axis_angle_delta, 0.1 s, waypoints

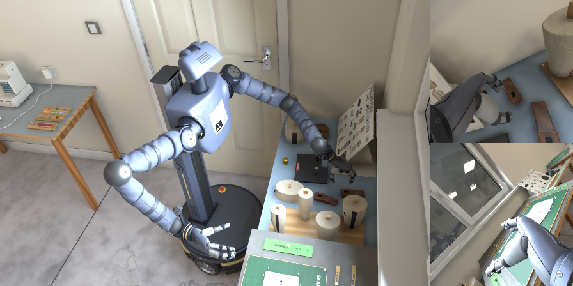R 380 -482 309, 83 55 -10, 56 -82 12, 96, tips 15 -12 123, 21 106 124, 4 106 125, -13 107 122, -28 104 102. L 648 111 69, 5 -13 -99, -94 -33 0, 56, tips 15 -11 124, 24 -82 125, 6 -83 125, -10 -40 66, -22 -39 60. Base. Camera 831 -1106 1477, -42 61 -68, 88 44 -15

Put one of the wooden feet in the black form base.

right position: 0.0 0.0 0.0; thumb: 0.0 0.0 0.0; index: 0.0 0.0 0.0; ring: 0.0 0.0 0.0
left position: 0.2 -0.1 0.0; rotation: 0.17 0.02 -0.98 9.6; gripper: 5.7; index: 0.0 -0.1 0.0; middle: 0.0 0.0 0.0; ring: 0.0 0.0 0.0; little: 0.0 0.0 0.0
base: 0.0 0.0 0.0
